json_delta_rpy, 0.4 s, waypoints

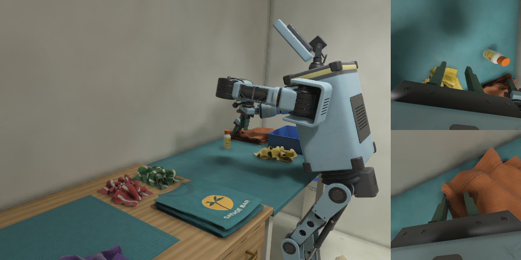R 702 -341 850, 49 -1 -87, -16 -98 -8, 36. L 443 5 995, 14 -5 -99, 80 -58 15, 46. Base. Camera -391 1504 1381, 60 -76 -24, -78 -62 2

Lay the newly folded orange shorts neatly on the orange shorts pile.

{"right": {"position": {"x": -14.1, "y": -4.3, "z": 56.9}, "rotation": {"roll": -0.1, "pitch": 1.1, "yaw": 0.5}, "grip": 0.38}, "left": {"position": {"x": 0.3, "y": 0.1, "z": -0.1}}}
